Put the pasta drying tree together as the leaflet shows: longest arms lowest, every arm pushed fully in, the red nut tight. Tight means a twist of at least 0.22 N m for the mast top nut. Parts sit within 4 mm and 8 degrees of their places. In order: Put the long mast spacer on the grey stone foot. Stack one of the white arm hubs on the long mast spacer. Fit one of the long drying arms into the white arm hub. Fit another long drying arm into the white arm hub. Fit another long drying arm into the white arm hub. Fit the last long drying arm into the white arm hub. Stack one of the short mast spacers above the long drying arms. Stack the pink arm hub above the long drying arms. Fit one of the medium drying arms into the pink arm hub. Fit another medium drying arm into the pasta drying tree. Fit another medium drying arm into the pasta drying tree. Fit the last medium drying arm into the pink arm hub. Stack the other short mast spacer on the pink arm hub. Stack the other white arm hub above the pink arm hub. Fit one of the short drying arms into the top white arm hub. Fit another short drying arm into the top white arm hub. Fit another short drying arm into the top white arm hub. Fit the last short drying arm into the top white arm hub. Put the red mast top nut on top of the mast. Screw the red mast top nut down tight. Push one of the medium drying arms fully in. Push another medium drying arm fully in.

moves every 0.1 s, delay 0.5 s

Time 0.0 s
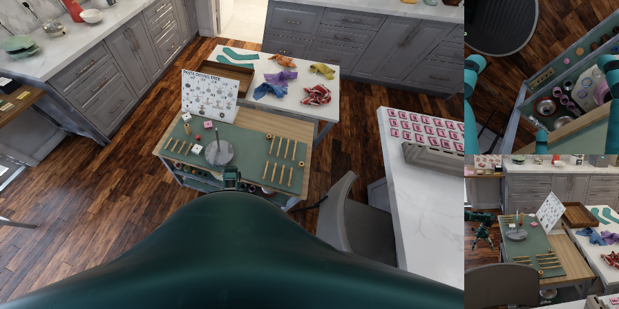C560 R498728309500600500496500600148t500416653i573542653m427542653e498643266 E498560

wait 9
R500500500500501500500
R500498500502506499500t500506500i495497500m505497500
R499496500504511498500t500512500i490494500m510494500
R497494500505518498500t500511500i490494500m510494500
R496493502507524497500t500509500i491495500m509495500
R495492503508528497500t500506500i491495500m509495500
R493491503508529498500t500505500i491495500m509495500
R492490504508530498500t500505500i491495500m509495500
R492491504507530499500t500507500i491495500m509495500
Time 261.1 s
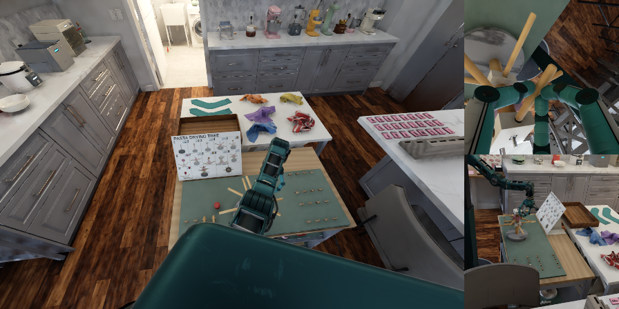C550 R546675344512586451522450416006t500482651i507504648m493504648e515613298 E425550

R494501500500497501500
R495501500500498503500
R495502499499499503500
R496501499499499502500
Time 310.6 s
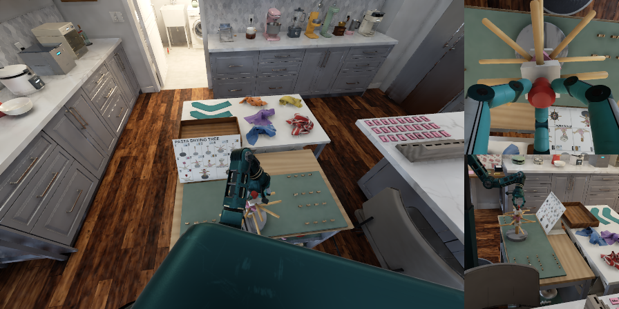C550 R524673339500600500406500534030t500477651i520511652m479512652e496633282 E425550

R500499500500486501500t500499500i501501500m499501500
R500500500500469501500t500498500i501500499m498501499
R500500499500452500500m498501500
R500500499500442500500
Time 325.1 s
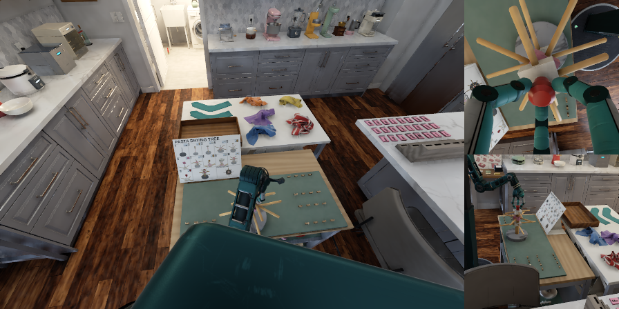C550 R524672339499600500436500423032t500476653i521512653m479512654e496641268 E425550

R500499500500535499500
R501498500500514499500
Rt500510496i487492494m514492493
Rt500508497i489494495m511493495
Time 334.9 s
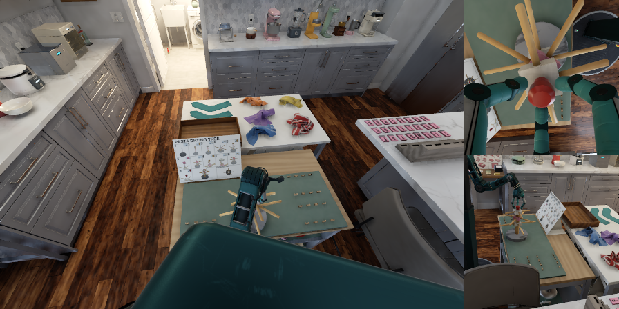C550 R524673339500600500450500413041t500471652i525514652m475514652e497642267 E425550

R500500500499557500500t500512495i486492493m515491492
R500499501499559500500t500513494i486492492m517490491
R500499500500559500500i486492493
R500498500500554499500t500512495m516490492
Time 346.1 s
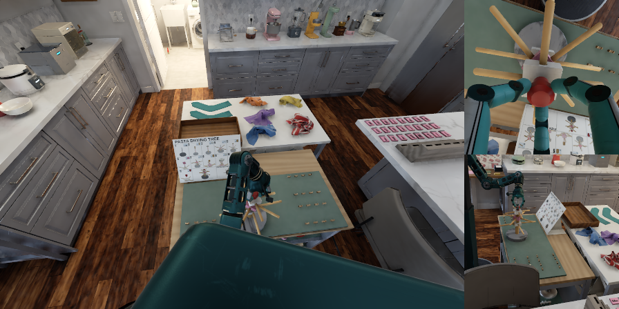C550 R524673339500600500404500528030t500476652i520511651m480512652e496634282 E425550

R501499500500495500500t500499500i500500499m500500499
R501499500500492500500t500499500i501500500m499500500
R501499499500486500500t500498500i501501500m499501500
R500500499500469500500t500498500i501501500m499501500
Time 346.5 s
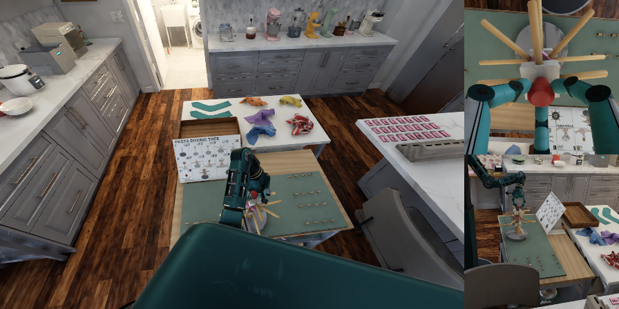C550 R524673339500600500406500534031t500476652i520511652m480512652e496633283 E425550

R499501500500452500500
R500501499500442500500
R500500499501441500500i501501500m498501500
R500499499501440500500t500499500i502501500
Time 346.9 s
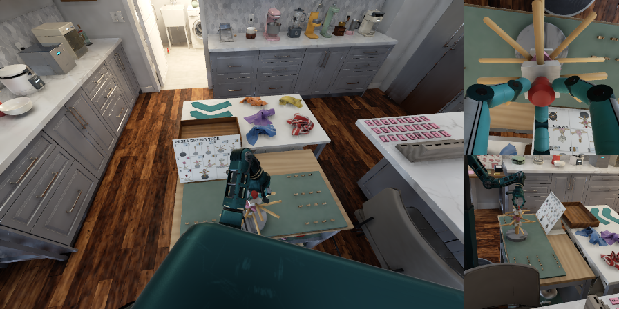C550 R524673339500600500403500526034t500475652i522513652m478513653e496634281 E425550

R500499500501444500500
R501500501501464500500
Rt500499500
R500500500i501500501
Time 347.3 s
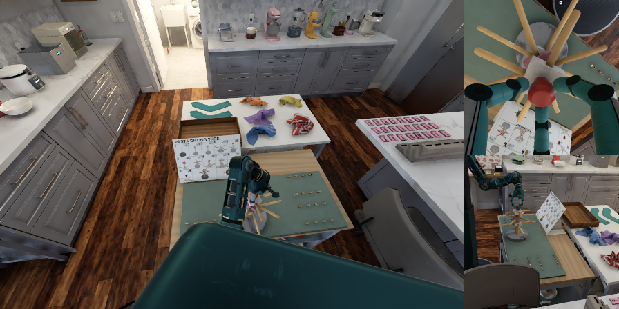C550 R524673339500600499405500469037t500473652i523513652m477513653e495639274 E425550

R500500500500500500500
hold
hold
R500499499500502501500t500502501i497498500m503498500
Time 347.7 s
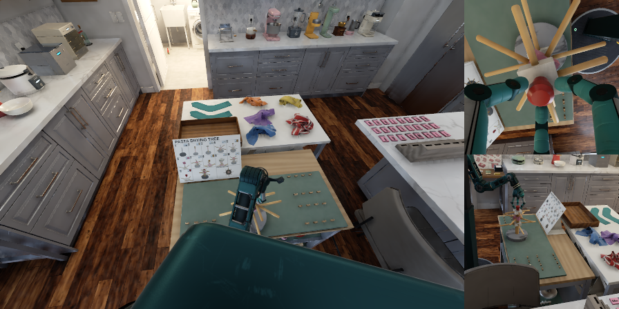C550 R524673339501600500449500414040t500472652i524514652m475514653e497642267 E425550

R500499500500505501500t500508501i492496500m508495500
R500499500500509501500t500512500i489494500m511494500
R500500500500515500500t500502499i497498499m503498499
R499501499500532500500t500504497i494496496m508496495
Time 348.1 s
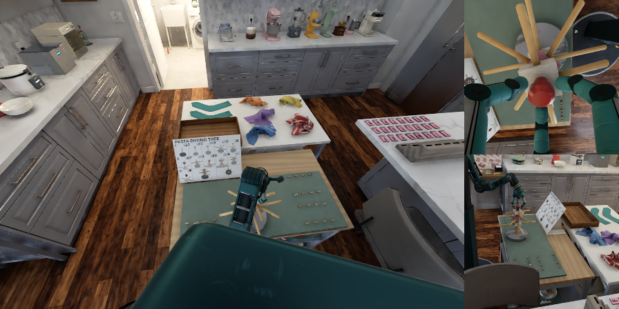C550 R525673339501600500451500413041t500471652i525515653m475514653e497642266 E425550

R499501499499548500500t500508495i489494493m513493492
R500500500500557500500t500510495i488493494m514492493
R500499501500559500500t500511495i488493494m515491493
R500499501500559499500t500512495i486492493m516490492
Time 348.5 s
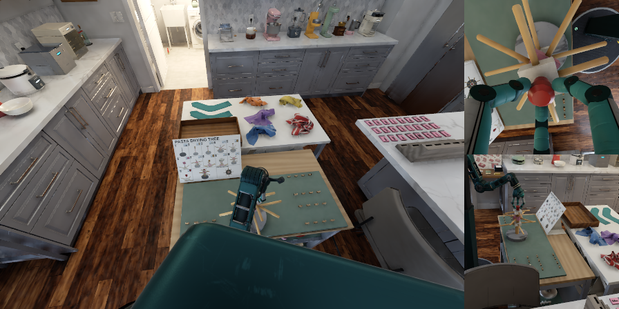C550 R524672339499600500443500418032t500476654i520512654m478512654e497642267 E425550

R500499500499555499500t500513495i485491492m517490491
R501499500500535500500
R501499500500514500500
hold
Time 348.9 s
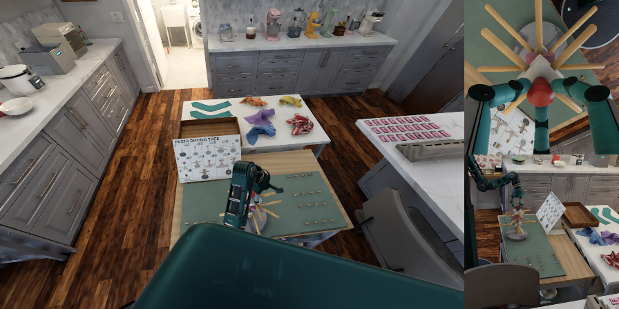C550 R524673339499600501404499471031t500476652i519511652m479512652e495638274 E425550

hold
R501499500500498500500t500509496i489494494m513492494
R501499500500496500500t500503499i496498498m504497498
R501499500500492500500t500499500i501500500m499500500
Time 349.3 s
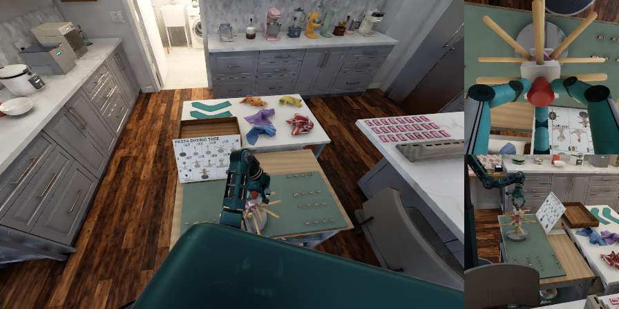C550 R524673339500600501406500533030t500476652i519511652m479512652e496634282 E425550

R501499500500486500500t500499500m499501500
R501499500500469501500t500498500i501501500m499501500
R500500500500451501500t500498500i501501500m498501500
R500500499500442500500t500497500i501501500
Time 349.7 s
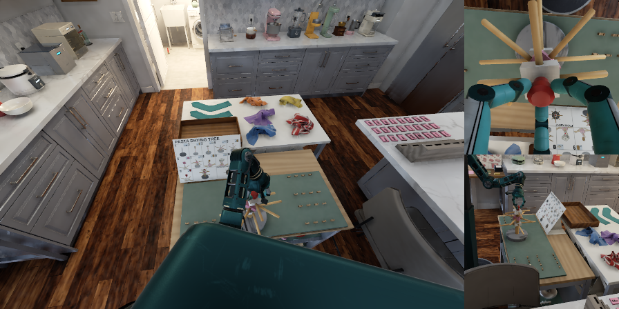C550 R524673339500600500405500532031t500476652i520511652m479512652e496634282 E425550

R500500499501441500500t500499500
R500500499501441500500i502501500
R500500500501444500500t500499500m499501500
R501500500501464500500t500499500
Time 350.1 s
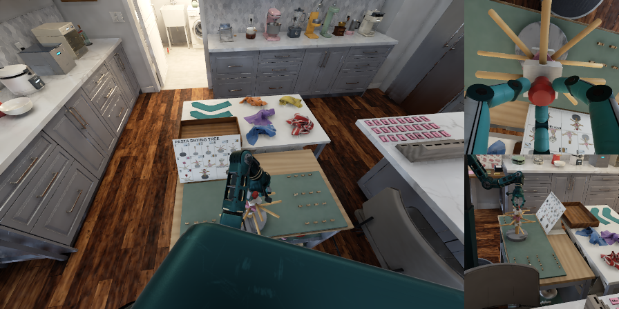C550 R524673339499600500400499501035t500474652i522513652m477513653e495637276 E425550

R501500500501486500500i501501500
hold
R499500500500500500500
Rt500502500i498499500m503498500
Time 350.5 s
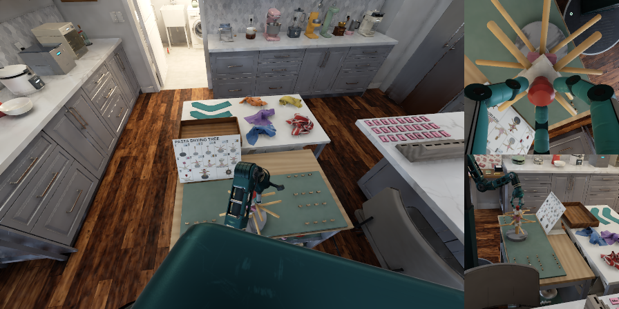C550 R524673339499600500433499426039t500472652i523514652m476514653e497641268 E425550

R500500499500502500500t500508500i493496500m508496500
R500500499500505500500t500511500i490494500m511494500
R500500500499509500500t500504500i498499500m502499499
R500501500499515500500t500503498i496498497m506496496
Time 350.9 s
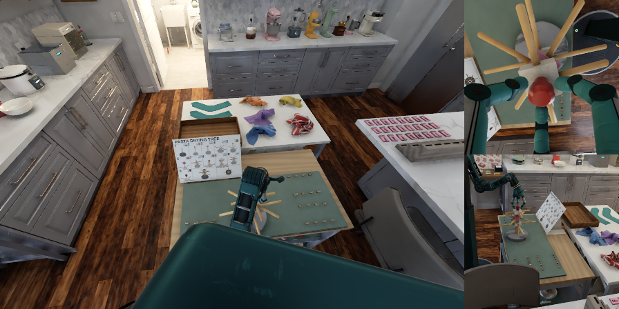C550 R524673339499600500451500413041t500471652i525514652m475514653e497642266 E425550

R500501499499532500500t500507495i490494494m512493493
R499501499500548500500t500510495i487492493m515491492
R500500500500557499500t500511495
R500499500500558499500t500512495i486492493m516491492
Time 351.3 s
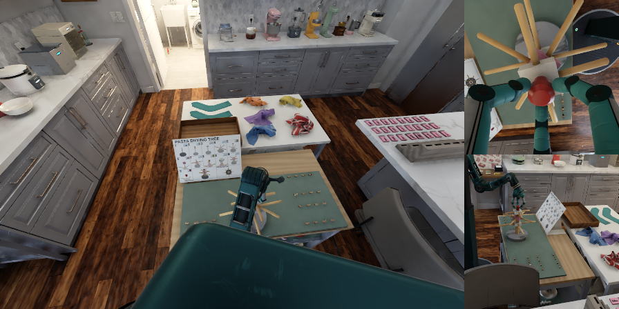C550 R524672339500600500447500415032t500476654i521512654m479512654e497642267 E425550

R500499500500559500500i485492493m517490492
R500499500500555500500
R500499500499535500500
R501499500499514500500
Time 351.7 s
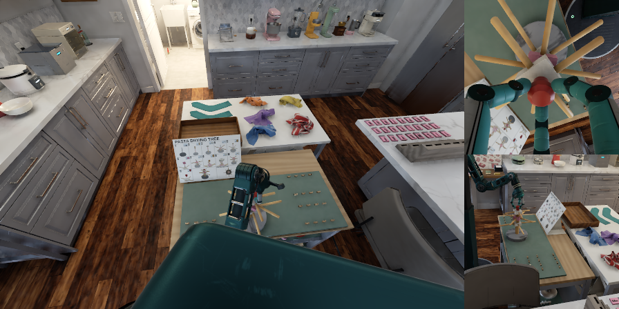C550 R524673339499600500412499452031t500476652i520511652m479512652e495639272 E425550

Rt500510496i488493494m514492493
Rt500507497i491495496m511493495
Rt500506498i492495497m509494496
R500499500500498500500t500502499i497498499m503498499
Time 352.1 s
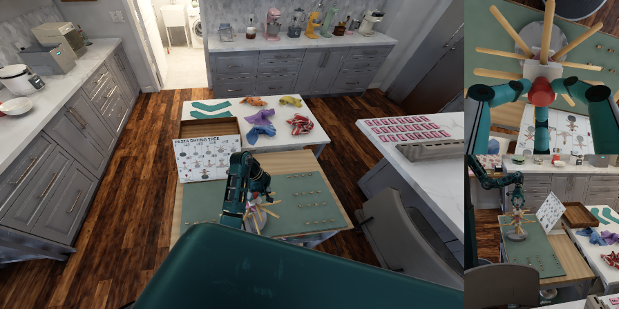C550 R524673339500600500404499529030t500476652i520511652m479512652e496634282 E425550

R500499500500496500500t500499500i501500500m499500500
R500499499500492500500t500499500
R500499499500486500500t500498500i501501500m499501500
R500500500500469500500t500498500i501501500m498501500
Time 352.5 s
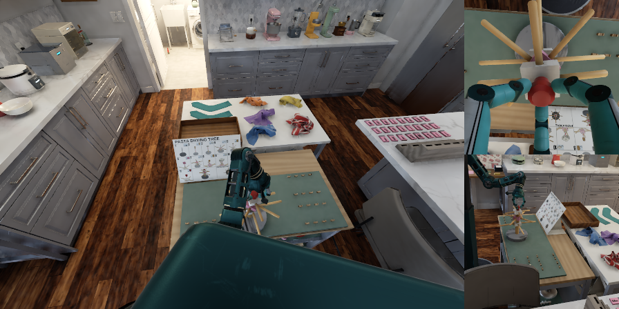C550 R524673339499600500406500534031t500476652i520512652m479512652e496633283 E425550

R500501500500452500500
R500501499501443500500
R500500498501441500500
R500499499501440500500i501501500
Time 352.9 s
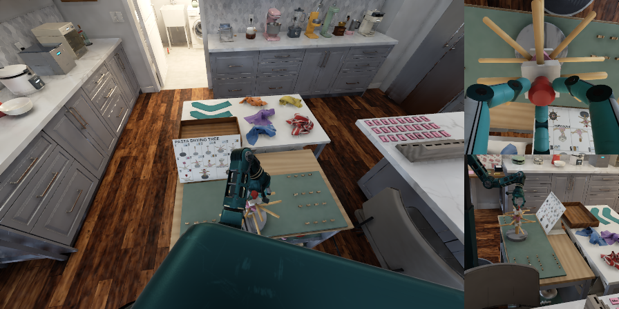C550 R524673339499600500403500526035t500475652i522513652m478513653e496634281 E425550

R501499500501444500500t500499500i502501500m499501500
R501500501501464500500
hold
R500500500500498500500
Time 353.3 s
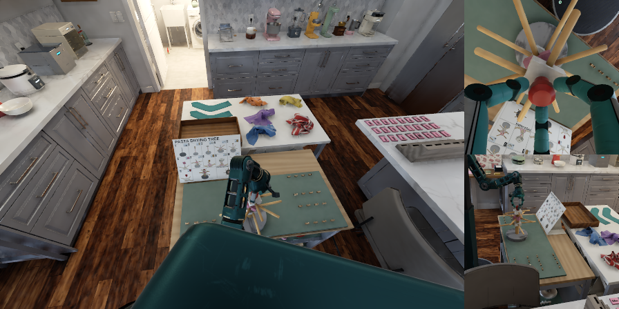C550 R524673339499600499408499460038t500473652i523513652m476514653e496640271 E425550

Rt500499500
Rt500502500i498499500m503498500
R500500499500502500500t500508500i493496500m508496500
R500500499500505500500t500511500i490494500m511494500
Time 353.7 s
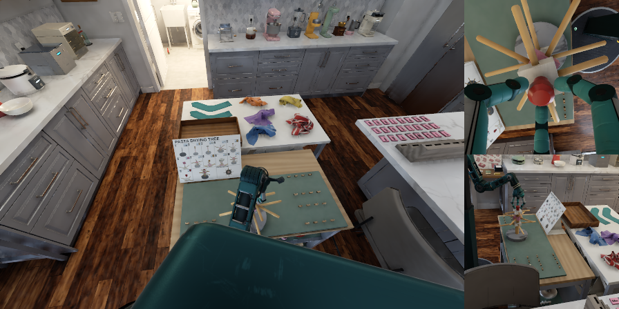C550 R524673339500600500451500413040t500472652i524514652m475514653e497642267 E425550

R500500500500509500500t500506501i495497500m505497500
R500501500500515500500t500503498i495497497m507496496
R500502499500532500500t500508494i488493492m514492491
R499501499499548500500t500512493i484491490m519489489
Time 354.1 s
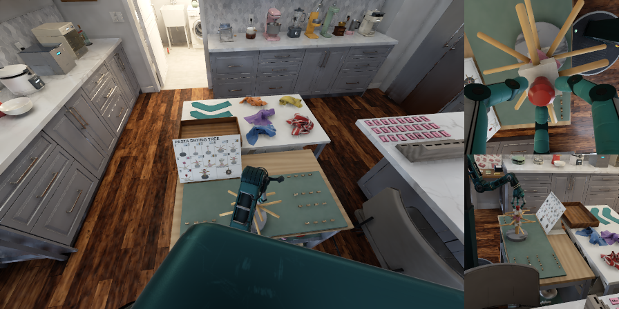C550 R525673339500600500451500413039t500472652i524514652m476514653e497642267 E425550

R500500500499557500500t500511495i487493493m516491492
R500499500500558500500t500512495i486492493m517490491
R500499500500559500500
R500499500500555500500
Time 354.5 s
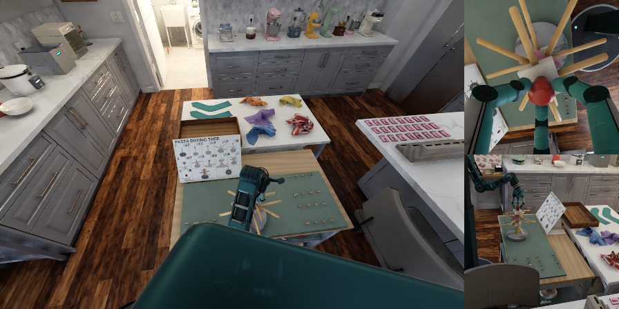C550 R524673339500600500436500423032t500476653i520512653m479512653e496641268 E425550

R501499500500536499500
hold
hold
hold
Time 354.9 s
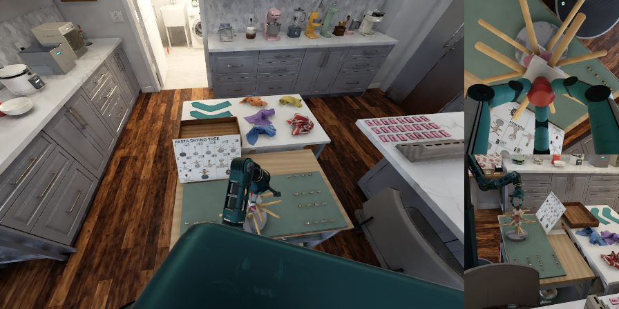C550 R524673339499600500400499492031t500476652i519511652m479512652e495636278 E425550

R501499500500498501500t500506498i493496497m509495496
R501499500500496500500t500499500i499500500m501500500
R501499500500492500500i501500500m499500500
R500499499500486500500t500498500i501500500m499501500
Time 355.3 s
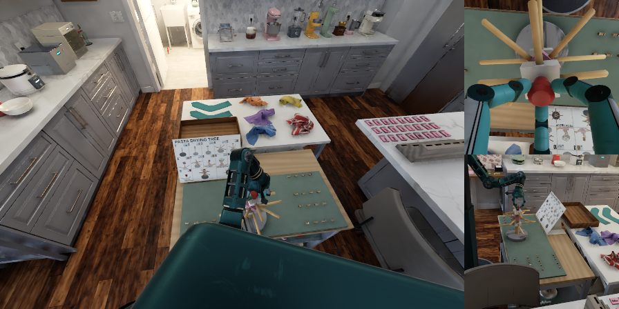C550 R524673339500600500406500534030t500476651i520511652m479512652e496633282 E425550

R500500499500469501500t500498500i501501500m498501500
R500500500500451500500
R500500499500442500500
R500500499500441500500
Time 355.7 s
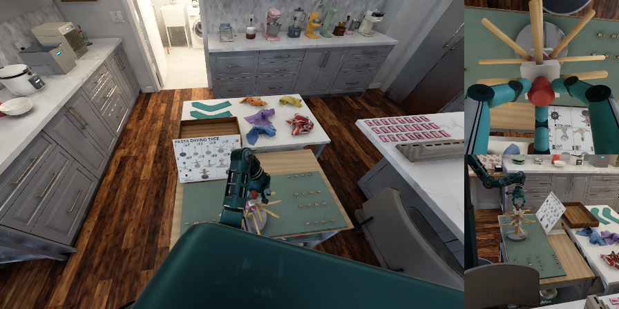C550 R524673339500600500405500530033t500475652i521512652m479512653e496634282 E425550

R500500499501441500500i501501500m499501500
R500500500501445500500i502501500
R501500500501464500500t500499501
R501500500501485500500
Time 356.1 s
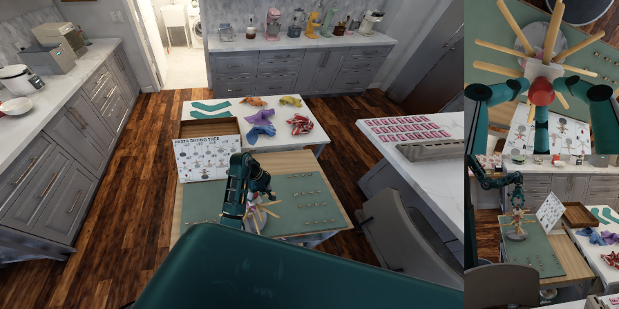C550 R524673339499600499402499480037t500473652i522513652m477513653e495639274 E425550

Ri501501500
Rt500499500
Rt500503500i498499500m503498500
R500500500500503500500t500509500i492496500m508495500
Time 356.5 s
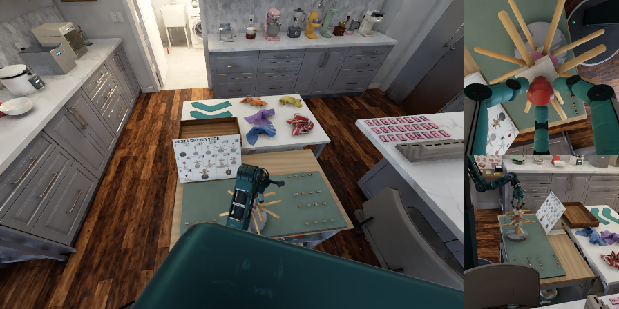C550 R524673339500600499446499416039t500473652i524514652m476514653e497642267 E425550

R500500500500505500500t500512500i490494500m510494500
R500500500500509500500t500503499i497498499m504498498
R500501500500515501500t500506496i492496495m510494494
R499501500499532501500t500511493i486492491m516491490
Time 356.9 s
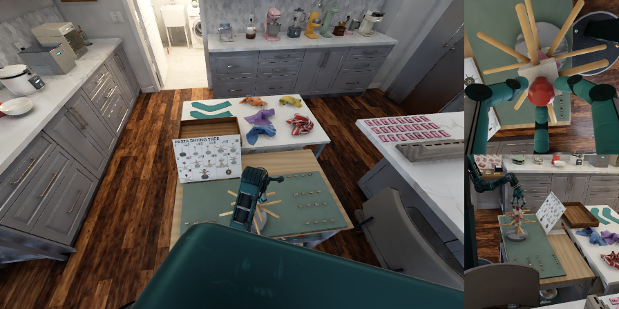C550 R524673339500600500451500413040t500471653i525514652m476514653e497642266 E425550

R499500500499548500500t500509495i490494494m513492493
R500499500500557499500t500510496i490494495
R500499500500559499500t500511495i488493494m514492493
R500499500500559500500t500512495i486492493m516490492
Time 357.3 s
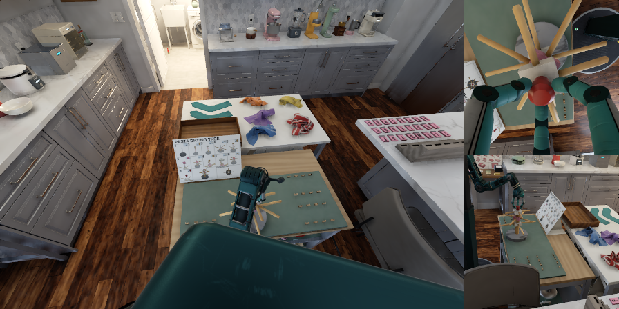C550 R524673339500600500443500418032t500476654i521512653m479512654e497642267 E425550

R500499500500555500500t500513495i485492493m517490491
R500498500499535500500
R500498500499514500500
Rt500511496i488493495m514491493
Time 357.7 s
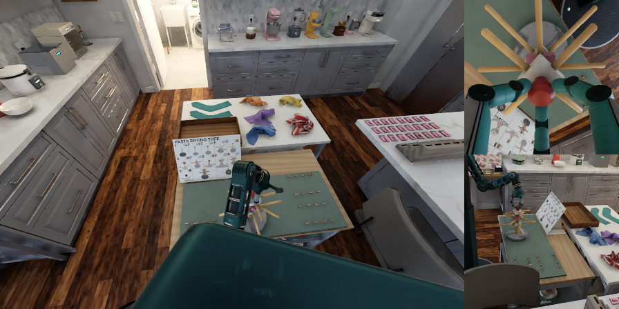C550 R524673339499600500404499472031t500476652i520512652m479512652e495638275 E425550

Rt500508497i491495496m511493495
hold
Rm512493494
Rt500509496
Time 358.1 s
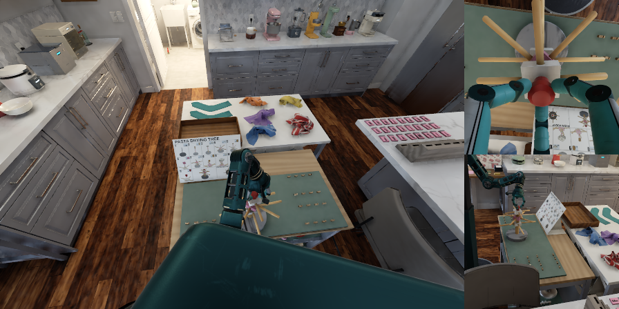C550 R524673339500600500406500533030t500476652i520512652m480512652e496633282 E425550

R500498500
hold
hold
R500498500500498500500t500504498i495497498m506496497
R500498500500496500500t500501500i499500500m500500501
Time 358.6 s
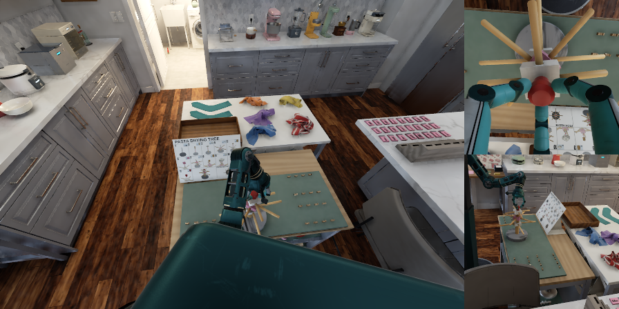C550 R524673339499600500406499534031t500476652i520512652m479512652e496633283 E425550

R500498500501492500500t500499500i501500500m499500500
R500498500500486500500t500498500i501501500m499501500
R500500499500469500500i501501499m498501499
R500501499500452500500t500498500i502501500m498501500
R500501499500443500500i502501500m498501500
R500500499500441500500m498501500
R500500499501441500500t500499500
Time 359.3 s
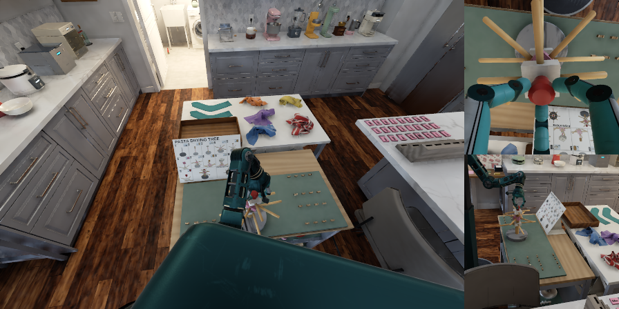C550 R524672339499600501403499526034t500474652i522513652m478512653e496634281 E425550

R501500499501444500500t500499500
R501500500501464500500
R501500500501486500500
hold
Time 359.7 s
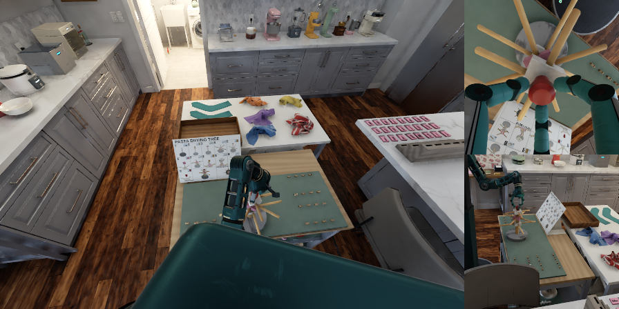C550 R524672339499600499408499460038t500472652i524514652m476514652e496640272 E425550

hold
hold
hold
hold
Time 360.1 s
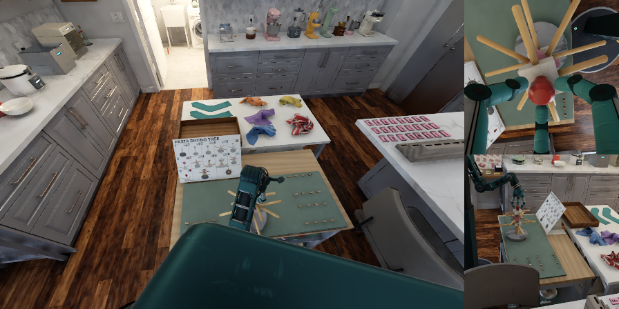C550 R524672339500600500450500413040t500472652i524514652m475514652e497642267 E425550

R500501499
hold
hold
hold
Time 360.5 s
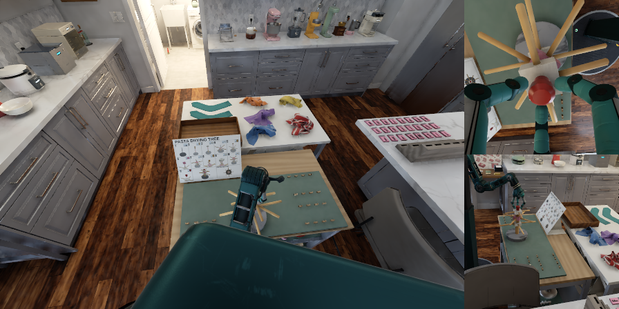C550 R524672339500600500450500413040t500471652i524514652m475514652e497642267 E425550

R500500500500501500500t500505500i496497500m505497500
R500500501500503500500t500511500i491495500m509495500
R500500501500508500500t500512500i490494500m510494500
R500500500500515500500t500502498i497498498m504498498
R499501499499532500500t500504496i492496495m509495494
R499501499499548500500t500509494i487493492m514492491
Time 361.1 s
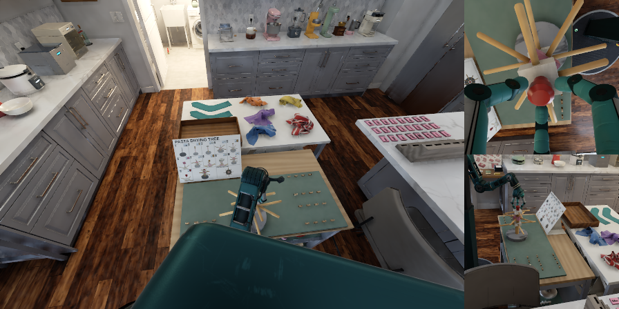C550 R524673339500600500450500413040t500472652i524514652m475514652e497642266 E425550

R500500500500557500500t500512494i486492492m515491491
R500499500500558500500t500513494i485492492m516491491
R500499500500559500500t500512495
R500498500499555499500
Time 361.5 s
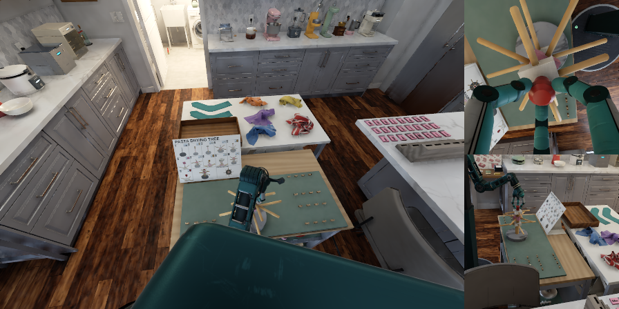C550 R524673339499600500437500423032t500476653i521512653m478512654e496641268 E425550

R500498500499535499500
R500498500500514500500
hold
R501498500500500500500
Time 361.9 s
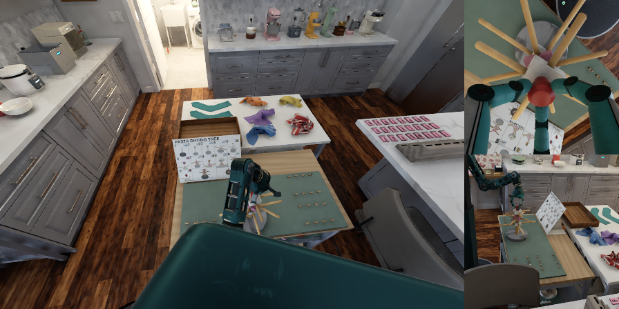C550 R524673339499600500400499491030t500476651i520511651m479512652e495636277 E425550

hold
hold
R500498500500498500500t500509497i489494495m512493495
R500498500501496500500t500503499i496498499m504497499
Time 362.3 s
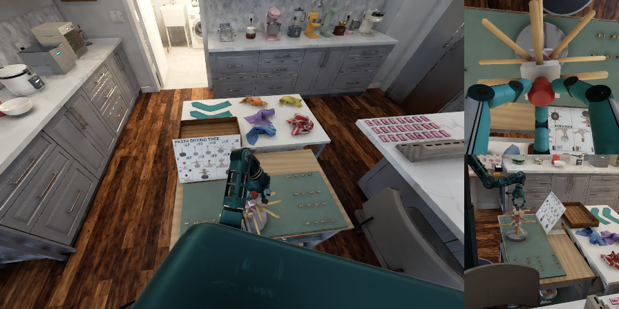C550 R524673339500600500406500533030t500476651i520511651m479512651e496633282 E425550

R500499500501492500500t500499500i501500500m499500500
R500499500500486500500m499501500
R500500500500469500500t500498499i501501499m499501499
R500500500500452501500
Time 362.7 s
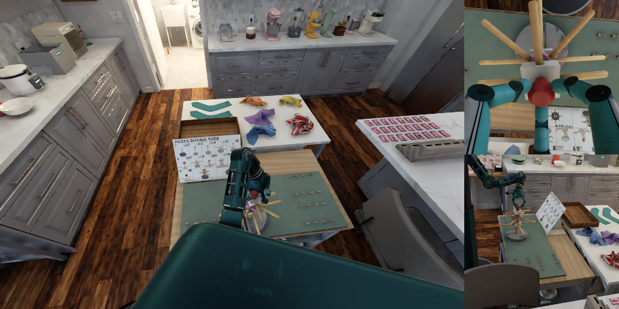C550 R524673339500600500406500533030t500476651i520511651m479512651e496633282 E425550

R500500499500443500500t500499500
R500500499500441500500
R500501499500440500500
R501500499501444500500
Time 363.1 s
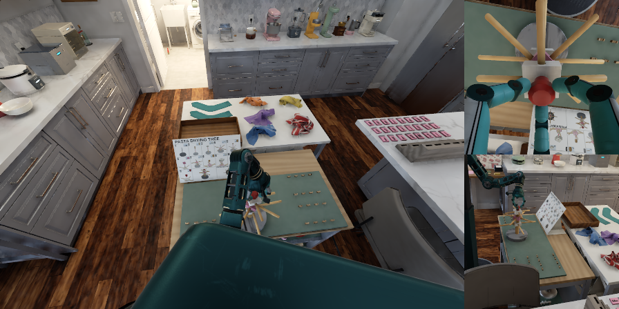C550 R524673339500600500402500517034t500475652i522513652m478513652e495635279 E425550

R501500500501465500500
R501500500501486500500i501500500m499500500
hold
hold
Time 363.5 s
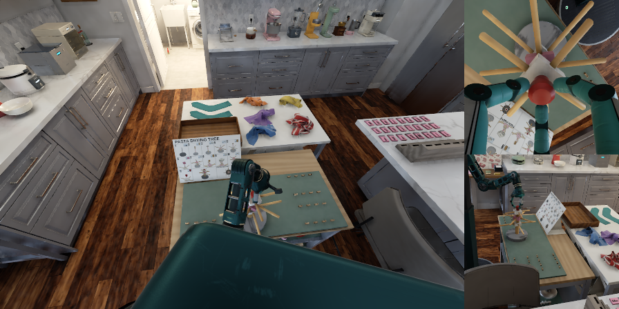C550 R524673339499600499420499441036t500473652i522513651m477513651e496641270 E425550

R500500499500503500500t500501501i500500501m500500501
R500500499500506500500t500506501i495497501m505497501
R500500500500510500500t500511501i492495501m508495501
R500500500500516500500t500505500i496498500m505497500
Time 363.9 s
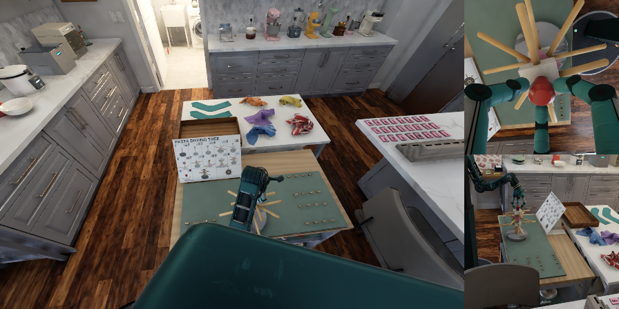C550 R524673339500600500451500413036t500473652i522513651m477513651e497642267 E425550

R499501499499532500500t500504497i495497497m506497497
R499501499499548500500t500508494i489494493m512493492
R499501500500557500500t500514492i484491490m517490489
R500500500500559500500i485491492m516491491
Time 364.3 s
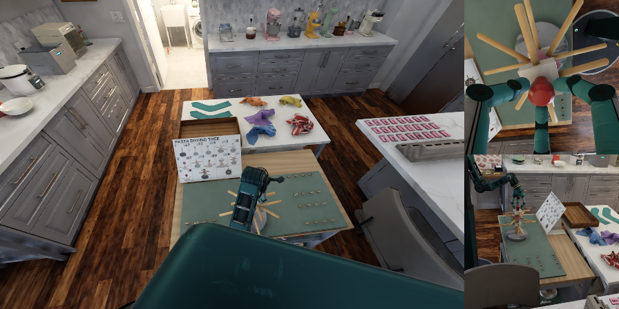C550 R524673339500600500447500415033t500475653i521512652m478513653e497642267 E425550

R499499500500559500500
R499498500499555500500t500512495
R500498500499535499500
R500498500499514499500
